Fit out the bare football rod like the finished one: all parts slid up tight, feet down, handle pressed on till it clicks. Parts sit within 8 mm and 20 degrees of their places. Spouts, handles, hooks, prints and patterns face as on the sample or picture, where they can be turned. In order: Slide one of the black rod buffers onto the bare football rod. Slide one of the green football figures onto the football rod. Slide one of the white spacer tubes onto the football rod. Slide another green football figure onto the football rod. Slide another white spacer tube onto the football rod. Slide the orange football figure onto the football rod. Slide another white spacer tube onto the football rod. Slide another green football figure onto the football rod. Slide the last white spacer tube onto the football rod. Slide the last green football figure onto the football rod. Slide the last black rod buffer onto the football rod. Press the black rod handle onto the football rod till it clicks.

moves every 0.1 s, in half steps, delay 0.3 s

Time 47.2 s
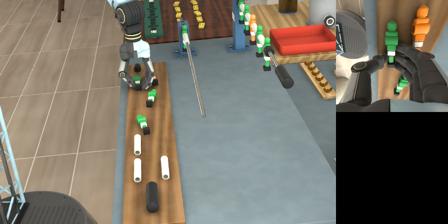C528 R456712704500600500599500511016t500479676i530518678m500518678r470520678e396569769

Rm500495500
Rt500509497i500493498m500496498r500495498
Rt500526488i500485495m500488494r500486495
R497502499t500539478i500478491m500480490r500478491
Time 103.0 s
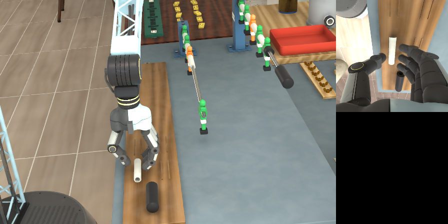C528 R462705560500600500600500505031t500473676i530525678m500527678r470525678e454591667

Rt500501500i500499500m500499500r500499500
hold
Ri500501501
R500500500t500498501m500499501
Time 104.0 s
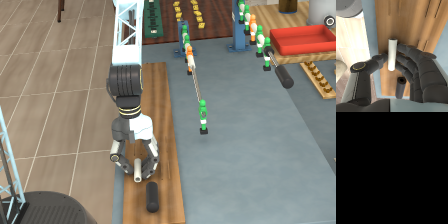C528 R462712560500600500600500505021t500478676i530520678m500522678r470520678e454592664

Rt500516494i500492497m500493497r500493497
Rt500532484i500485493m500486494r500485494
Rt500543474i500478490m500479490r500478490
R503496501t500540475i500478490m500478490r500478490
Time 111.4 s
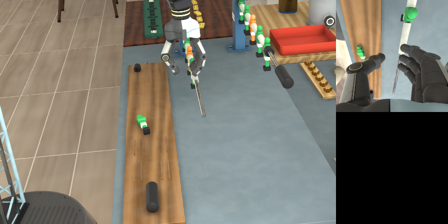C528 R500676650501600500599499511037t500469675i530530678m500530678r470529678e436563736

R421564436500488500500e505560472
R424566439501490502500e506560467
R434562445500492500500e505552470
R444556454500492500500e502550473
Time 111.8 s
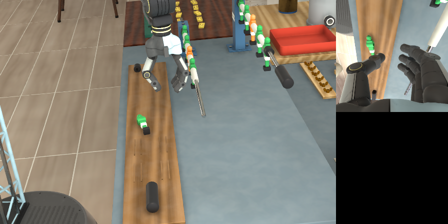C528 R483686636500600500598500519037t500469676i530530678m500529678r470529678e438570732

R460540467500494500500
R476526480498496501500
R490512491
hold
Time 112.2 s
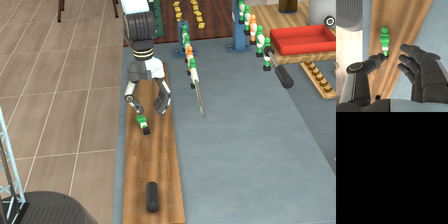C528 R469699624500600500597500526036t500469676i530530678m500529678r470529678e439582725

R500498500500500500500
hold
hold
hold
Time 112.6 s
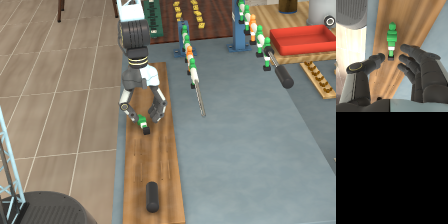C528 R465702621500600500596500527036t500469676i530530678m500529678r470529678e439585723

R500500500
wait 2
R500510500t500503501i500496500m500496500r500498501e506496493
R500522500t500504501i500495500m500495500r500496501e512490486
R499536498t500504500i500495500r500496500e517486480
R499542498t500504498i500498499m500497499e511502480
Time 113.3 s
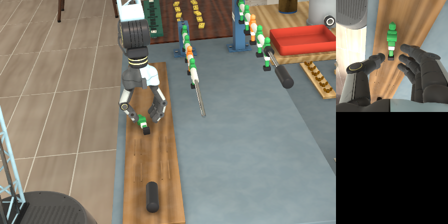C528 R465702621500600500596500527036t500469676i530530678m500529678r470529678e439585723

R500534500t500511496i500494498m500494498r500494498
R500522500t500501500i500499500m500499500r500499500
R500510500m500501500
Ri500502501
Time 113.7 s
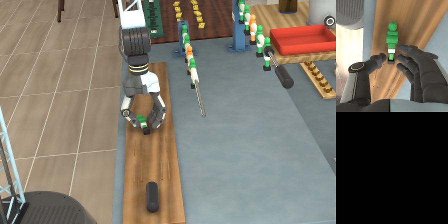C528 R465709621500600500596500527028t500473676i530525678m500524678r470525678e441584719

hold
hold
Rt500502500i500497500m500497500r500497500
R500502500t500504500i500496500m500496500r500496500
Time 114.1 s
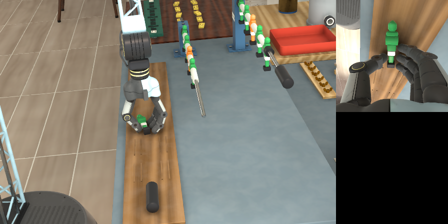C528 R466712621500600500596500527025t500475675i530523678m500524678r470523678e441585719

Ri500496500
Rt500504500i500496500m500496500r500496500
Rt500504500i500496500m500496500r500496500
Rt500504500i500496500r500496500
Rt500499500i500495500m500496500r500496500
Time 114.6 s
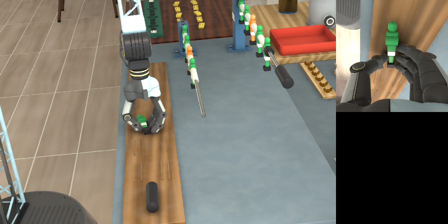C528 R465712621500600500596500527020t500477676i530520678m500521678r470521678e441585719

Rt500499500i500501500m500496500r500501500
Ri500501500r500501500
Rm500496500
Rm500496500
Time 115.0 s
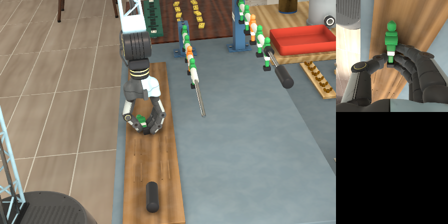C528 R466712621500600500596500527015t500478676i530517678m500516678r470517678e441585719

Rm500496500
R499496498500502500500t500508498i500496499m500497499r500496499
R501488493500506500500t500524489i500487495m500489495r500487495
R506470478500518496500t500538479i500479491m500481490r500479491
R512454460500532494500t500539476i500478490m500478489r500478490e526464474
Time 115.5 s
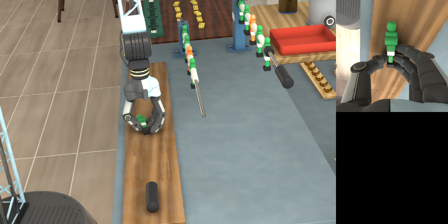C528 R466712621500600500596500527011t500478676i530518678m500513678r470518678e441585719

R520438439501548493500i500478490m500477489r500477490e537450458
R525430425501562491500e544442440
R534428416502570488500t500537478e548432428
R542432413503574488500e545430422
